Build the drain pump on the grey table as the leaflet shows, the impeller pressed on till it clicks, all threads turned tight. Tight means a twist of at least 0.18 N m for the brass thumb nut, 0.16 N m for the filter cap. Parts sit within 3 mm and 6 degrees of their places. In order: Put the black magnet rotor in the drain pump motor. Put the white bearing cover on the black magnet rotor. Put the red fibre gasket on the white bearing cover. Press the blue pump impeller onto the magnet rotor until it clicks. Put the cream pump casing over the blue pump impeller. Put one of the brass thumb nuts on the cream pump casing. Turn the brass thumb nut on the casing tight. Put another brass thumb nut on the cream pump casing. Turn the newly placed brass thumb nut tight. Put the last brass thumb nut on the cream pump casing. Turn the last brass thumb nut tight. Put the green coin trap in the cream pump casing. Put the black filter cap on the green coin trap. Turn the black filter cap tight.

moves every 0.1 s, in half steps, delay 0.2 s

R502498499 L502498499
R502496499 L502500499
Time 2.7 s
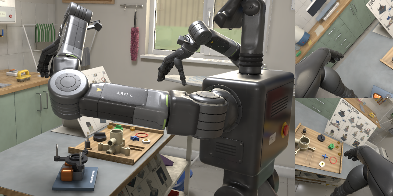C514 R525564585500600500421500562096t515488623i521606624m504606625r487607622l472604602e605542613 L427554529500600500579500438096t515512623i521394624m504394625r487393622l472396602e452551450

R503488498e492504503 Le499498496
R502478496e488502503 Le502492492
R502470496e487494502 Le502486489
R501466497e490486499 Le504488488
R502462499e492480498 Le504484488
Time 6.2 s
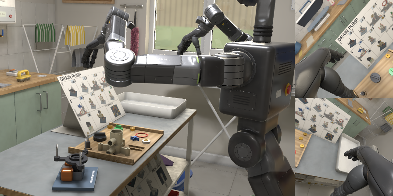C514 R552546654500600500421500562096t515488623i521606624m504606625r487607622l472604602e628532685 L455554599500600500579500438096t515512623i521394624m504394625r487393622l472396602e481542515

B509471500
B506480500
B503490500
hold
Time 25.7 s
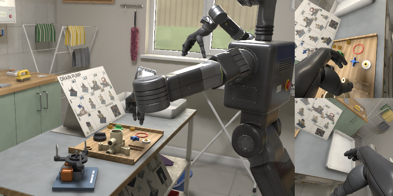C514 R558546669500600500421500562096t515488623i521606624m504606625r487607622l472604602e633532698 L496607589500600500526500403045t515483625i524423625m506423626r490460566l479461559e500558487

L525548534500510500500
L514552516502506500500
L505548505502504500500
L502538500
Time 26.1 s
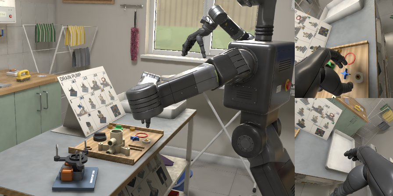C514 R558546670500600500421500562096t515488623i521606624m504606625r487607622l472604602e633532698 L502616597500600500518500402045t515483625i524423625m506423626r490460566l479461559e498566495

L502528498500502500500
L500514500
hold
hold
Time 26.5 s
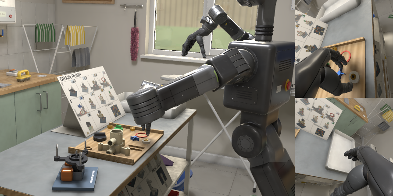C514 R558546669500600500421500562096t515488623i521606624m504606625r487607622l472604602e633532698 L502622597500600500517500401045t515483625i524423625m506423626r490460566l479461559e499568495

hold
hold
L502498498
hold
hold
L500498498
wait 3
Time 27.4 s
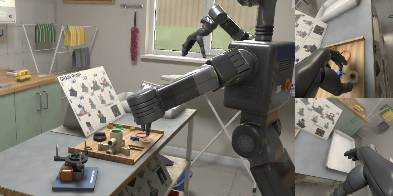C514 R558546669500600500421500562096t515488623i521606624m504606625r487607622l472604602e633532698 L502622597500600500517500401045t515483625i524423625m506423626r490460566l479461559e499568495

L502510500
L504520501
L504530501
L502530500
L500530498
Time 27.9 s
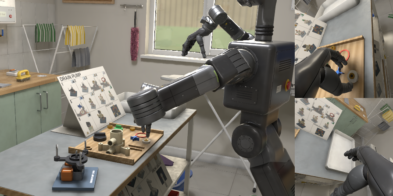C514 R558546669500600500421500562096t515488623i521606624m504606625r487607622l472604602e633532698 L502625597500600500517500401045t515483625i524423625m506423626r490460566l479461559e500570496

L500524498
L500518498
L502512500
L502506500
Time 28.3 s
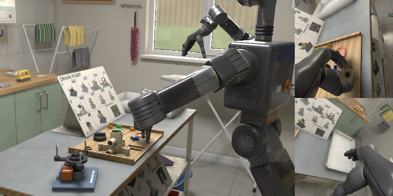C514 R558546669500600500421500562096t515488623i521606624m504606625r487607622l472604602e633532698 L502631597500600500517500401045t515483625i524423625m506423626r490460566l479461559e500572496

hold
hold
Lt500496500i500503500m500503500
Lt500494500i500505500m500505500
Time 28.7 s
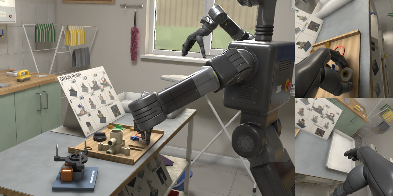C514 R558546669500600500421500562096t515488623i521606624m504606625r487607622l472604602e633532698 L502632597500600500517500401044t515483625i524423625m506424626r490460566l479461559e501572496

Li500505500m500505500
Lt500495500i500505500m500505500
Lt500495500i500505500m500505500
Lt500495500i500505500m500505500
Lt500500499i500505500m500501500
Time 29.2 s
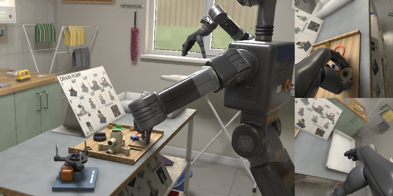C514 R558546669500600500421500562096t515488623i521606624m504606625r487607622l472604602e633532698 L502632597500600500517500401033t515477625i524429625m506429626r490460566l479461559e501572496

Lt500495499i500501500m500502499
Lt501490498i499502499m500504498r500500498l500500498
Lt501486497i499503499m500505498r500500497l501500497
Lt501488497i499505498
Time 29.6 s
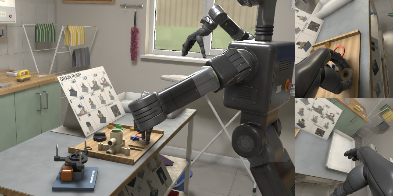C514 R558546669500600500421500562096t515488623i521606624m504606625r487607622l472604602e633532698 L502632597500600500517500401030t515476625i524431626m506431625r490460565l479461559e501572496

Lt500488497i500506498m500507498r500500497l501499497
Lr500500497
Ll500500498
Li499505499r500500497l500500498
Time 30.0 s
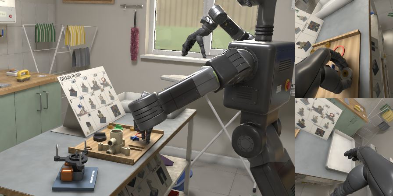C514 R558546669500600500421500562096t515488623i521606624m504606625r487607622l472604602e633532698 L502632597500600500517500401028t515475624i524432625m506431625r490460562l479460555e501572496

hold
Lr500499497l500499498
hold
L500490500
